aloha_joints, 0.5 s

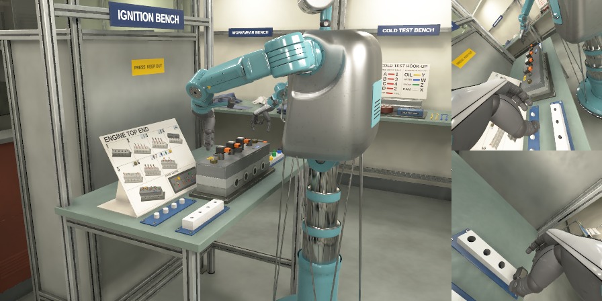R joints 41 75 -66 99 49 -36 41, 452 -434 148, -1 0 -100, 100 -1 -1, 43, tips 15 7 125, 15 87 126, 6 43 74. L joints 79 108 -95 122 118 -50 -62, 270 397 265, 0 0 -100, -50 87 0, 32, tips 16 -23 124, 24 -70 125, 6 -70 125. Torso joints 451. Base. Camera -383 1492 572, 46 -85 -25, -88 -47 0
[1.386, 1.892, -1.664, 2.136, 2.059, -0.880, -1.086, 0.33, 0.016, -0.023, 0.124, 0.024, -0.070, 0.125, 0.006, -0.070, 0.125, 0.718, 1.317, -1.144, 1.725, 0.851, -0.623, 0.709, 0.45, 0.015, 0.007, 0.125, 0.015, 0.087, 0.126, 0.006, 0.043, 0.074, 0.451, 0.000, 0.000, 0.000]

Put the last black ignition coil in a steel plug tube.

[1.385, 1.892, -1.664, 2.136, 2.059, -0.880, -1.085, 0.33, 0.016, -0.024, 0.124, 0.024, -0.070, 0.125, 0.006, -0.071, 0.125, 0.759, 1.266, -1.249, 1.482, 1.031, -0.453, 0.487, 0.45, 0.015, 0.007, 0.125, 0.015, 0.087, 0.126, 0.006, 0.043, 0.073, 0.451, 0.000, 0.000, 0.000]
